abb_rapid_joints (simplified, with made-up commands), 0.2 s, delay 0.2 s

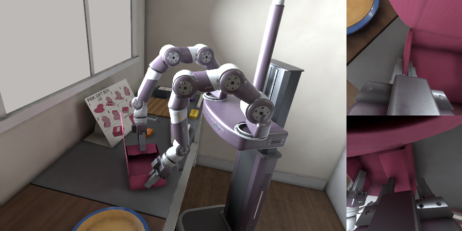R joints -5 41 38 76 36 29 -29, 468 -90 875, -2 29 -96, 3 -96 -29, 58. L joints -15 50 40 100 16 -49 2, 465 127 830, 64 4 -77, 3 -100 -2, 14. Torso joints 781. Base. Camera 570 876 1529, -23 -87 -44, -97 23 7
T_ROB_R: MoveAbsJ [-4.8,40.9,38.3,75.9,36.3,29.5,-29.4], v10, fine, tool0;
T_ROB_R: g_MoveTo 57.5;
T_ROB_L: MoveAbsJ [-15.0,49.5,39.6,100.3,15.6,-49.0,2.0], v10, fine, tool0;
T_ROB_L: g_MoveTo 13.7;
Set_torso [780.7];
Set_base [0.0,0.0,0.0];

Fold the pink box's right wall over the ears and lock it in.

T_ROB_R: MoveAbsJ [-13.0,50.2,30.7,77.0,2.1,22.0,9.4], v200, fine, tool0;
T_ROB_R: g_MoveTo 46.9;
T_ROB_L: MoveAbsJ [-15.2,50.4,40.2,99.6,15.7,-51.3,1.7], v20, fine, tool0;
T_ROB_L: g_MoveTo 10.9;
Set_base [-0.1,-0.1,0.0];
